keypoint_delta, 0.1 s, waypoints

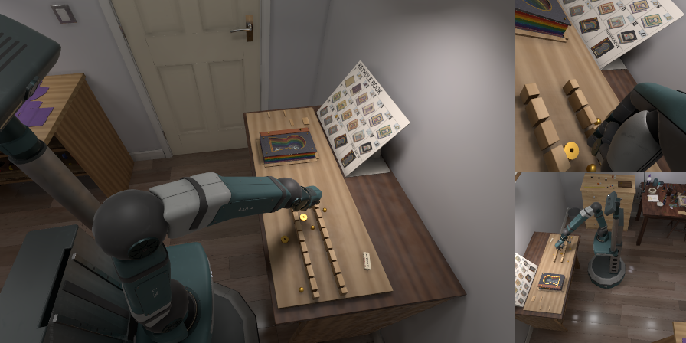R 146 719 430, 0 100 0, 81 0 58, 0, tips 21 44 80, 17 48 125, 6 44 75. Base. Camera 811, -1 77 63, 100 2 0

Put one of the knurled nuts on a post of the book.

R502522501501501499500501499t501501500i500500500m500500500 B500500500
